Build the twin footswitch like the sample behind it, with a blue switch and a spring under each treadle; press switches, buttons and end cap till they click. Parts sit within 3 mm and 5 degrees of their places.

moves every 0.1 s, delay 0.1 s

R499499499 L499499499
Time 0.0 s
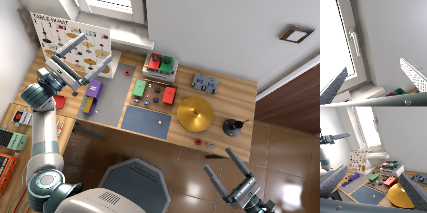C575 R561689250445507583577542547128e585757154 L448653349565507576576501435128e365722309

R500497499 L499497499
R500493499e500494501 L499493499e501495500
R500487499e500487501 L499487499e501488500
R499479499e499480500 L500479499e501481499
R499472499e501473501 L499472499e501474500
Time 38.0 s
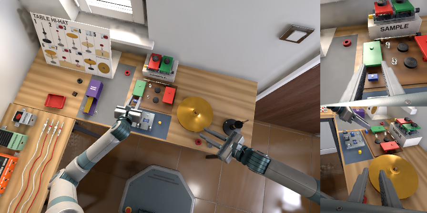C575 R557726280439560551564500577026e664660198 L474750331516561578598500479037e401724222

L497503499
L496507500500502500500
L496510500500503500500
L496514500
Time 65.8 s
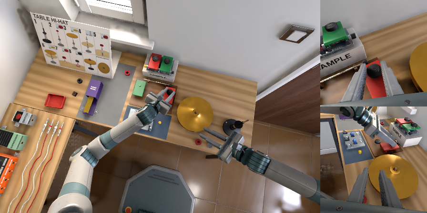C575 R557726280439560551564500577026e664660198 L522751342547558567582500443034e421722247

hold
L499500500
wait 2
L499505499500500501500
L499509499
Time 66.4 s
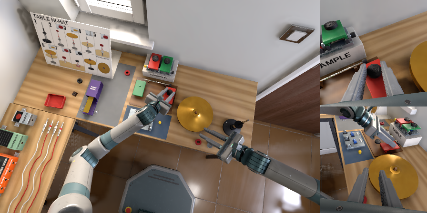C575 R557726280439560551564500577026e664660198 L522752342547557567582500443034e421722247

L499514499
L499518499
L498519499
L498517499
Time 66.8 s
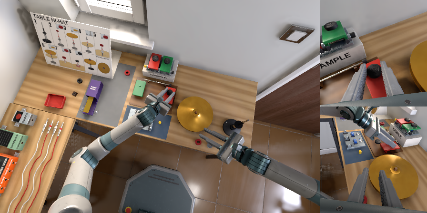C575 R557726279439560551564500577026e664660198 L522753342547556568582500443034e421722247

L498512499
L498506499
L498502499
L498498499e502499504
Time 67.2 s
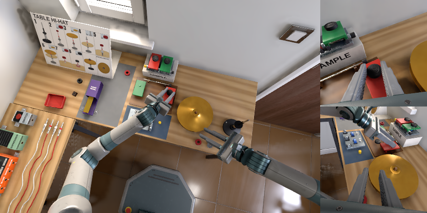C575 R557726280439560551564500577026e664660198 L522753342548556568582500443034e421722246

L499488499
L497477498
L488466491
L475463482
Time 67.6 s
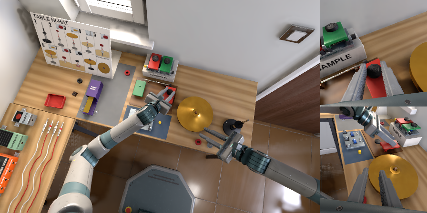C575 R557726280439560551564500577026e664660198 L521749342546558567582500443034e421722248

L460470472e458491486
L450478465501500501500e449490476
L443485460e443488469
L441489458501500502500e439484466
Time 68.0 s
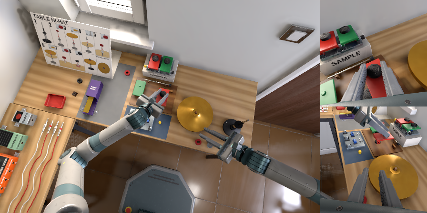C575 R557726280439560551564500577026e664660198 L510741334546558567582501443034e410719246

L440492458e438479464
L440494458e438475462
L441496458500500502500e439471461
L443498459e442468460
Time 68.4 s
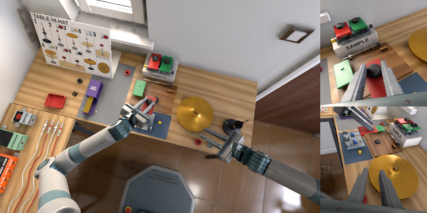C575 R557726280439560551564500577026e664660198 L491738321545558568582502443034e391713235

L449503463
L458509469
L472514479
L484518488
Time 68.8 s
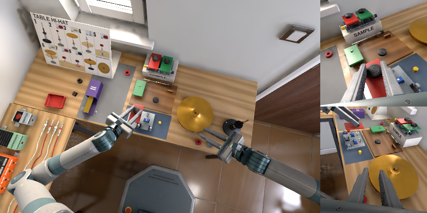C575 R557726280439560551564500577026e664660198 L476740311544559567582503443034e374704223

L493514495
hold
hold
hold
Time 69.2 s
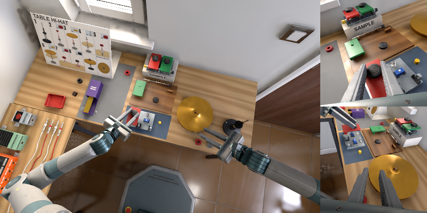C575 R557726280439560551564500577026e664660198 L473744309544559568582504443034e371702218

hold
L500502499
L500505499
L500506499
L500506499
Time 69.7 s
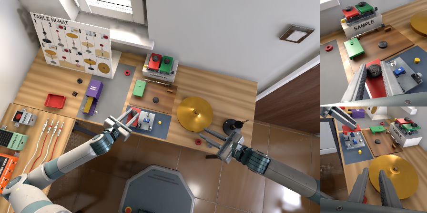C575 R557726280439560551564500577026e664660198 L473745309544559567582504443034e371702218

L500504499
L501503499
L500503499500499499500
L500504499500499497500
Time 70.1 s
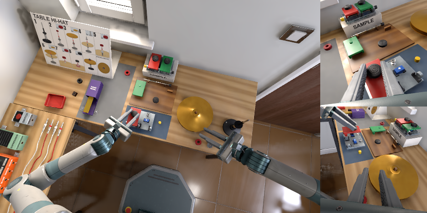C575 R557726280439560551564500577026e664660198 L473747309544559567582504443034e372703218

L499506499
L498507499500500497500
L498508499
L498508499
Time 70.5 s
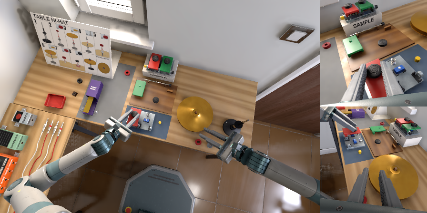C575 R557726280439560551564500577026e664660198 L473749309545558568583501444034e372704216

hold
L500502499
hold
hold
L500500499499500500510
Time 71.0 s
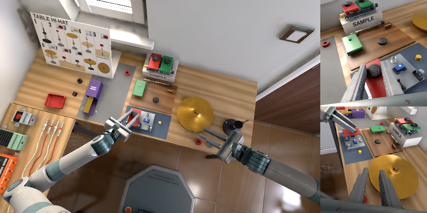C575 R557726280439560551564500577026e664660198 L473750309546558568583501444034e372704215

L500500499499500499507
Le501502499
L500499500500500500500
L500493499
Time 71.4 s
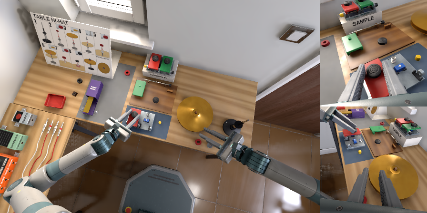C575 R557726280439560551564500577026e664660198 L473750309546558567583499444041e372704216

L500482500
L507474506
L520471517500499500500
L535477528500498500505
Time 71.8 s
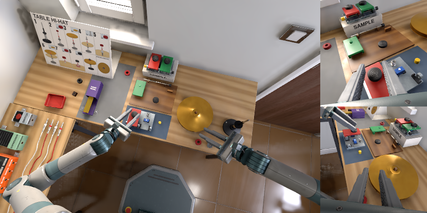C575 R557726280439560551564500577026e664660198 L474746310546558567583500444041e372703217

L547485538499497500500e551532543
L552494543499497501500e562536545
L554500545499497501500
L551507541499497501500
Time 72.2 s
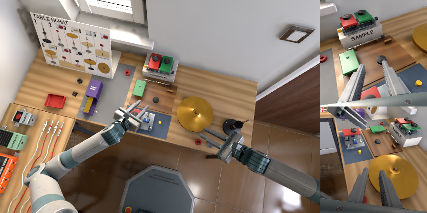C575 R557726280439560551564500577026e664660198 L487742321544559568584500446041e384711228

L543513535
L532519525
L518522514500499500500
L508519506
